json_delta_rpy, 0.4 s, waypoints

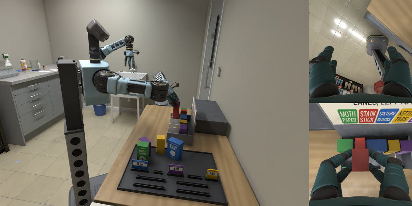R 551 -179 1029, 48 -36 -80, -58 -81 1, 27, tips 19 -22 130, 19 21 131, -19 22 131, -19 -22 131. L 381 360 1220, 0 0 -100, 0 -100 0, 112, tips 19 66 131, 19 -66 131, -19 -66 131, -19 66 131. Base. Camera -73 -1109 1431, 41 85 -34, 90 -42 4

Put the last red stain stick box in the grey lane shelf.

{"right": {"position": {"x": -0.2, "y": 0.2, "z": -31.1}, "grip": 0.11, "thumb": {"thumb_x": 0.0, "thumb_y": 7.4, "thumb_z": -2.1}, "index": {"index_x": 0.0, "index_y": -11.6, "index_z": -3.7}, "middle": {"middle_x": 0.0, "middle_y": -11.8, "middle_z": -3.6}, "ring": {"ring_x": 0.0, "ring_y": 11.7, "ring_z": -3.6}}, "left": {"position": {"x": -0.1, "y": 0.2, "z": 0.0}}, "base": {"forward": 0.1, "left": 0.1, "turn_left": 0.0}}
